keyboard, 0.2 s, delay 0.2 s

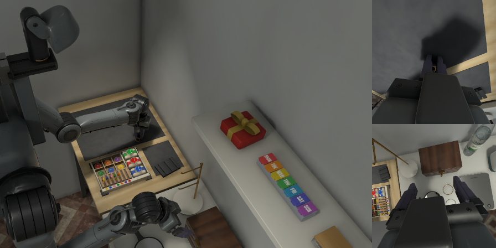R 88 1099 600, 52 81 27, 46 0 -89, 94. L -90 1369 1190, 0 100 0, 97 0 -23, 14. Base. Camera 1382, 7 73 68, 100 -10 0

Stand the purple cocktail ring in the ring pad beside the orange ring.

L> r16 e1 x4
